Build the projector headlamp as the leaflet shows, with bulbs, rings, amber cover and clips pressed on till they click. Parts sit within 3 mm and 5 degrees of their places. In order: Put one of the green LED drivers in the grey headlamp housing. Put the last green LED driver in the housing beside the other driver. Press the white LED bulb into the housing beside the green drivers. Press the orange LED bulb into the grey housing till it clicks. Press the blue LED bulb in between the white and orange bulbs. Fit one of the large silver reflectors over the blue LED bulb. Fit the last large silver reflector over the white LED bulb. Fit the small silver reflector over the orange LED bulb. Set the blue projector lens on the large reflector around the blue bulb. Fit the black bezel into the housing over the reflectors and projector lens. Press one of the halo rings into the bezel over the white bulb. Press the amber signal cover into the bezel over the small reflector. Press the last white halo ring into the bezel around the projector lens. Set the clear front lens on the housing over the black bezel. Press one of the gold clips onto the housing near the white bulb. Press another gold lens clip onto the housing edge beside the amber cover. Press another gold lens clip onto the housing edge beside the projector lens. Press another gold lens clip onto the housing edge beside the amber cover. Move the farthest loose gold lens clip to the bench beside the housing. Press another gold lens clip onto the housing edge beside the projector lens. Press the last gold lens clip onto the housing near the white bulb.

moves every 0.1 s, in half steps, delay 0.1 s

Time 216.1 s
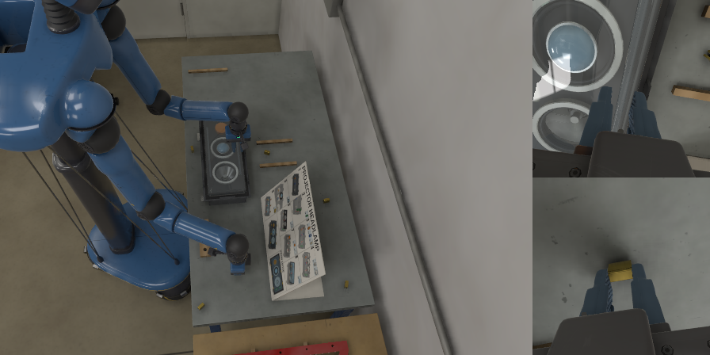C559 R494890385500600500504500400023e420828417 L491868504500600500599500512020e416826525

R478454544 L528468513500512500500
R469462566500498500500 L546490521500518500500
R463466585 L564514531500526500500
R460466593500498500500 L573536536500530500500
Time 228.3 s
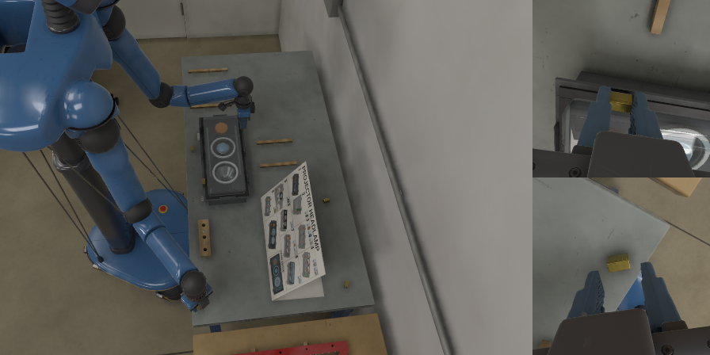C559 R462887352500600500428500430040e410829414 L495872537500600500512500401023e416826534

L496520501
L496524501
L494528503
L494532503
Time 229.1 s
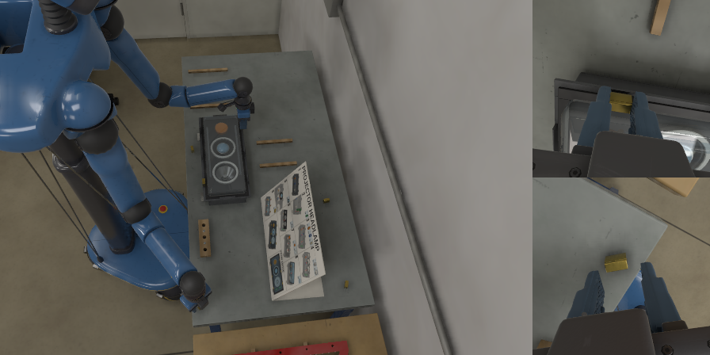C559 R461887352500600500428500430040e410829414 L495873537501600501512501401023e416826534

hold
L506504503
hold
R500500500
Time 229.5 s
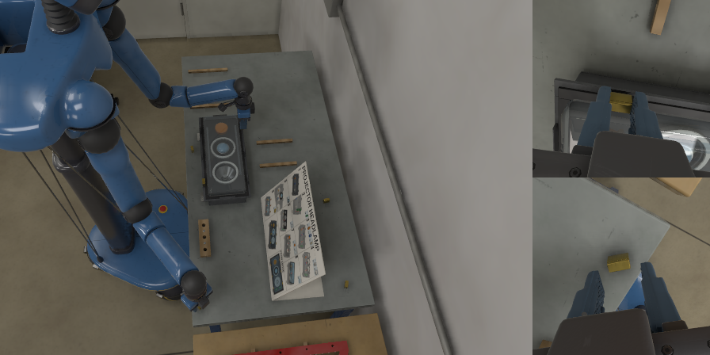C559 R462887352500600500428500430040e410829414 L495873537500600501512501401023e416826534

hold
hold
R503504503
R506512503500498500500
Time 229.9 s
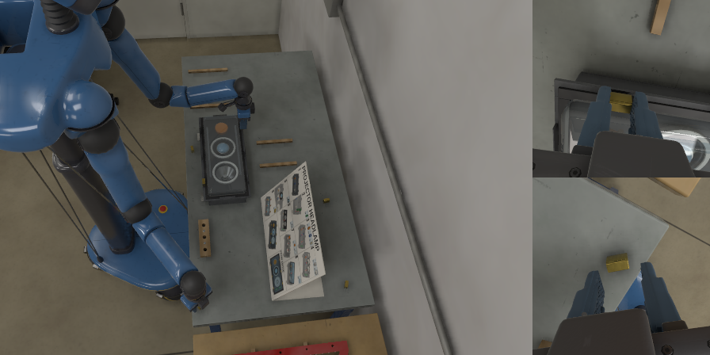C559 R461887352500600500428500430040e410829414 L495873537500600501512501401023e416826534

R507518505
R506520503
R501516501
hold
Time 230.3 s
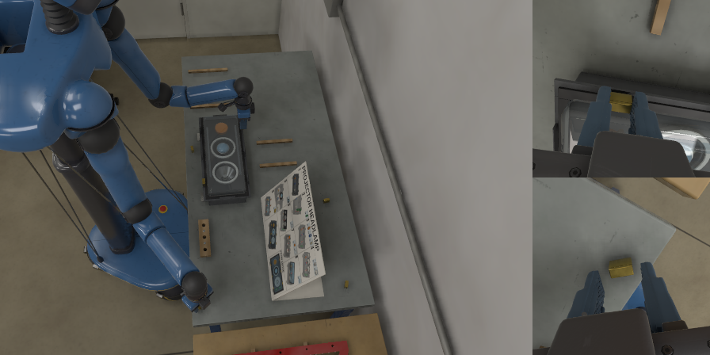C559 R462891352500600500429500430040e411829414 L495873537500600501512501401023e416826534

hold
R501500501500500500460
hold
hold
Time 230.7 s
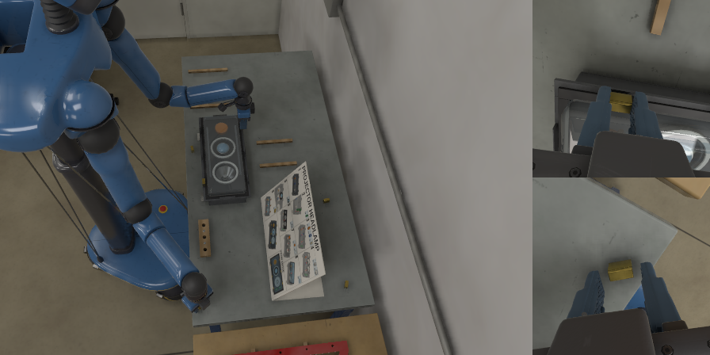C559 R462892352500600500429500430038e411829414 L495873537500600501512501401023e416826534

hold
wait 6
R504500502
hold
hold
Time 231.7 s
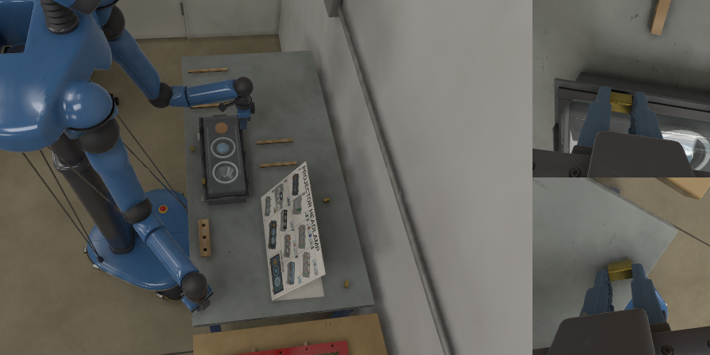C559 R462892352500600500429500430023e411829414 L495873537500600501512501401023e416826534

L501502501500500500500
hold
hold
hold
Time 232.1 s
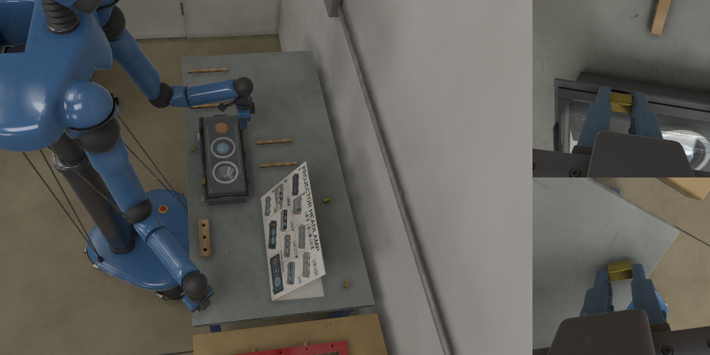C559 R462892353500600500429500430023e411829414 L495873537500600501512501401023e416826534

hold
L500500500
hold
hold
hold
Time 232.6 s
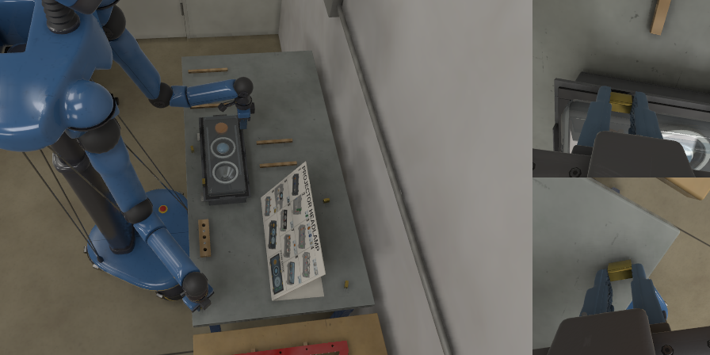C559 R463892353500600500429500430023e411829414 L495873537500600501512501401023e416826534

L500500500500500500510
L500500500500500500508
hold
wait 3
R500492503 L501492501
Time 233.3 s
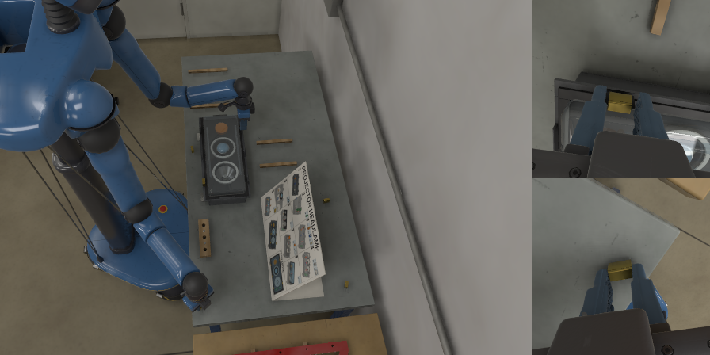C559 R462892353500600500429500430023e411829414 L495873537500600501512501401031e416826534

R500472506 L501472501
R498458515500496500500 L498454504499504499509
R495458539500492500500 L488454505499512499500
R496466564500488500500 L476464506500518500500
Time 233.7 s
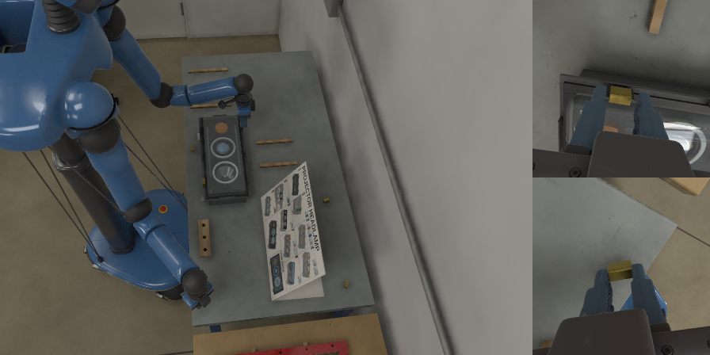C559 R462887354500600500430500429023e410829415 L495867537501600500511500401031e417826534

R495474586500486500500 L461480508500526500500
R494478600501484501500 L456494511500532500500
R494480603501482501500 L454502512500536500500
R494480603501480499500 L454504512501536499500
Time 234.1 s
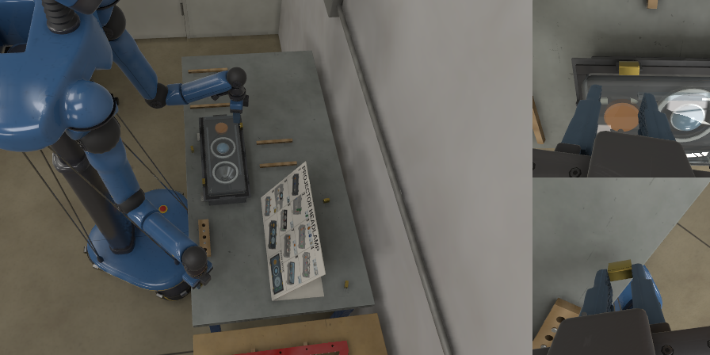C559 R461880375499600499439499421023e399831427 L487862539501600500489500401040e409828534

R494480603501480499500 L454506515501536499500
R494480603503482500500 L457508518500536500500
R494480603503482500500 L458508519499536501500
R494480606501482501500 L458508522500536500500
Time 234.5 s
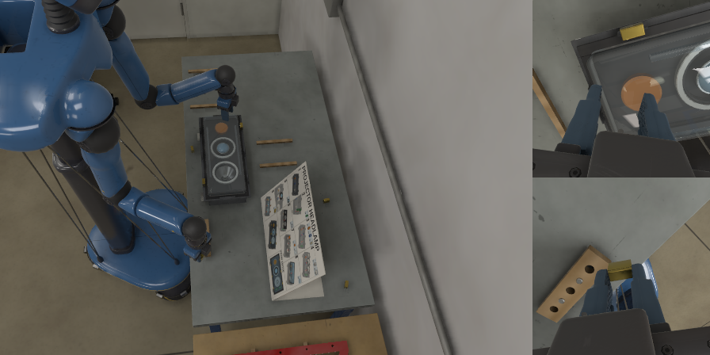C559 R460876394500600499450499414023e390830431 L478864542502600500465501406040e401829534

R494480606500482500500 L459508524500536500500
R495480605501482499500 L461508525500534500500
R495480605503480500500 L462506527500534500500
R495480605503480500500 L463506528500536500500
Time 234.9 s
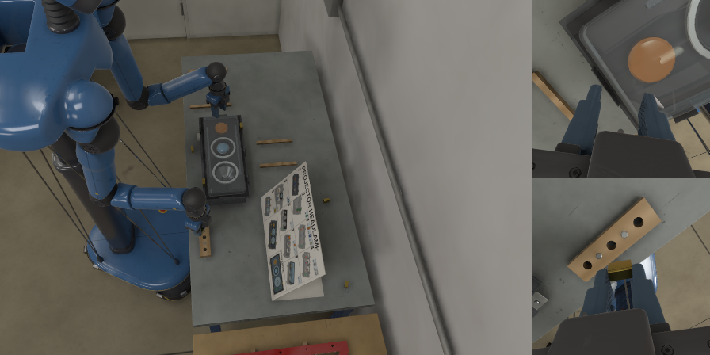C559 R458871417500600499462499408023e381828428 L469865548501600499441500419040e393830534

R495480605503482500500 L465508529503536500500
R495480605503482500500 L466510531501536499500
R495480605501482501500 L469510534500536500500
R495480607503482500500 L469512537500536500500
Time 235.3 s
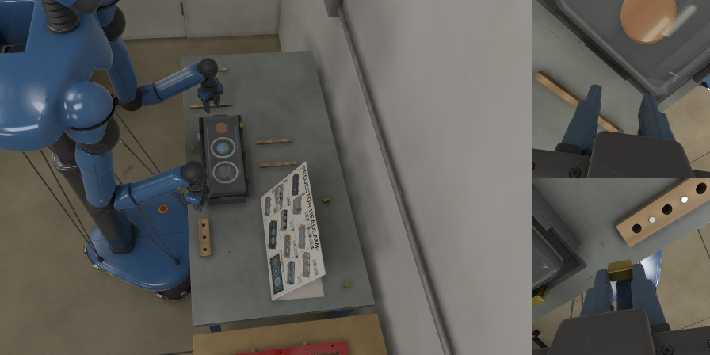C559 R457867440500600499476499403023e382829421 L461867554501600499421501438040e387831532

R496484609503482497500 L470516538500536500500
R498488607504480496500 L471516537500534500500
R496490609506480497500 L477512532501528499500
R496494609504482499500 L485508522503520500500
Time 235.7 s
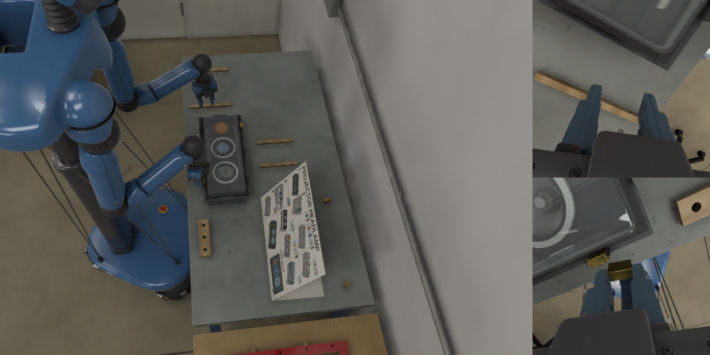C559 R456863466502600501492501400023e395830421 L454871563501600498407500464040e383830530

R496496609503482500500 L494504511
R495496607503482500500 L498500504500502500500
R495500599501482501500
R496508582497484503500
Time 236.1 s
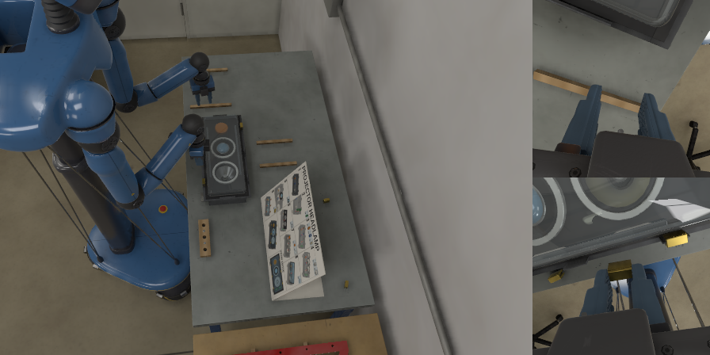C559 R454862489502600502505502400023e406830432 L452871565501600499405501470040e383830530

R497520554496490504500
R497526530
R499518511
R501504501500498500500
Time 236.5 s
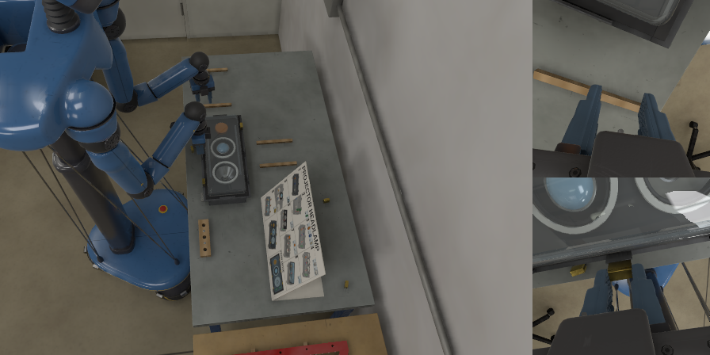C559 R453866499500600500512500401023e409829437 L452871566501600499405501470040e382830530

hold
hold
R500502500
R499504499 L500500500
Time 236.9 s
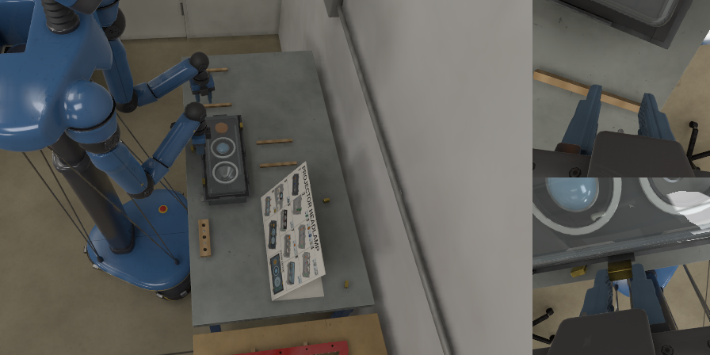C559 R454866499500600500512500401023e409829437 L452871565501600499405501470040e382830530

R497506497
R499508499
R500508500
R500508500
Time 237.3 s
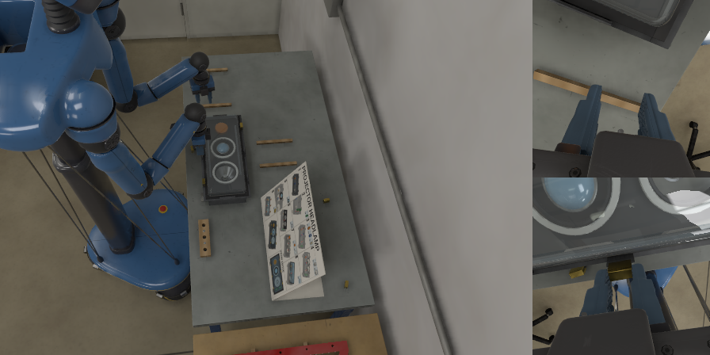C559 R453868499500600499512499401023e408830436 L452871565501600499405501470040e382830530

R500510500
R500510500
R500510500
R500510500
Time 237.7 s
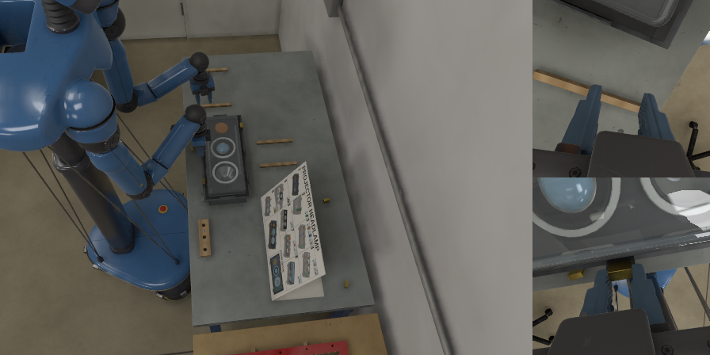C559 R453870499500600499512499401023e408830436 L452871565501600499405501470040e382830530

R500510500
R500510500
R500508500 L500500500
hold
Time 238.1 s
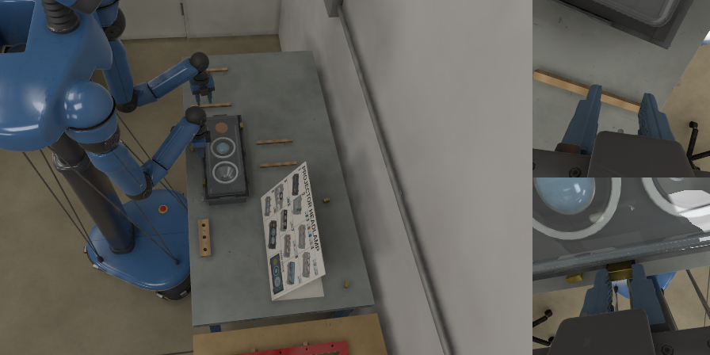C559 R453872499500600499512499401023e408830435 L452871565501600499405501470040e382830530

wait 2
R501504499
R501508499
R500512497500502500500
R500516497
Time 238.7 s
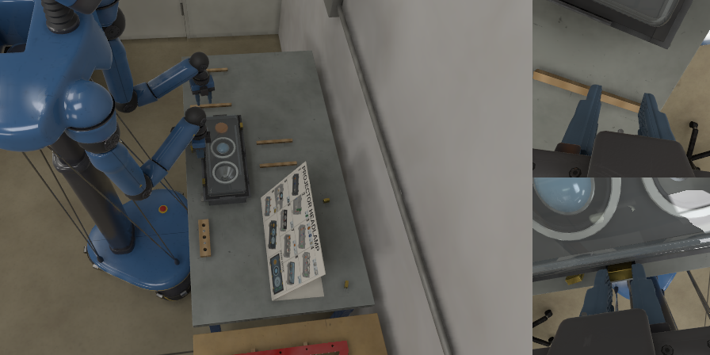C559 R453873499500600500512500401023e408830435 L452871565501600499405501470040e382830530

R500522497
R502524496
R500530494
R500534494
